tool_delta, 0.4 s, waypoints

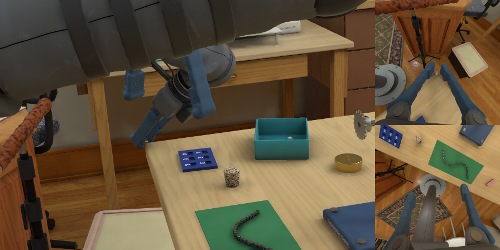R -47 253 803, 0 100 0, 70 0 -71, 124. L -126 456 1201, -58 71 40, 57 0 82, 17. Camera 468, -3 34 94, 100 8 0

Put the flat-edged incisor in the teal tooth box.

L500500500500500500496
